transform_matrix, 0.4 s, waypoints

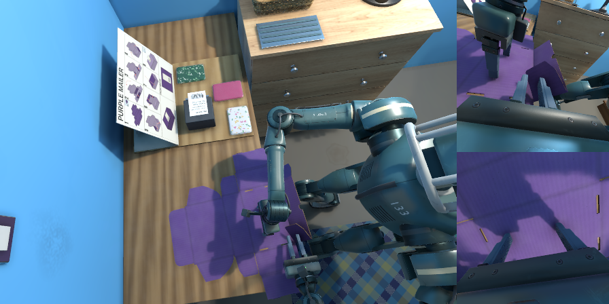R 454 7 796, 14 0 -99, 2 -100 0, 90. L 362 91 827, 0 -94 -34, -100 0 -1, 22. Base. Camera 546 102 1822, -1 -35 -94, -99 15 -5
right matrix: 0.990 0.019 0.139 0.454 0.019 -1.000 0.002 0.007 0.139 0.001 -0.990 0.796; gripper: 0.090
left matrix: -0.011 -1.000 0.004 0.362 -0.343 0.000 -0.939 0.091 0.939 -0.012 -0.343 0.827; gripper: 0.022
base: 0.000 0.000 0.000

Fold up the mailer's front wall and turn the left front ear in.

right matrix: 0.991 0.016 0.132 0.453 0.016 -1.000 -0.005 0.007 0.132 0.007 -0.991 0.784
left matrix: -0.008 -1.000 0.002 0.363 -0.343 0.001 -0.939 0.111 0.939 -0.008 -0.343 0.834
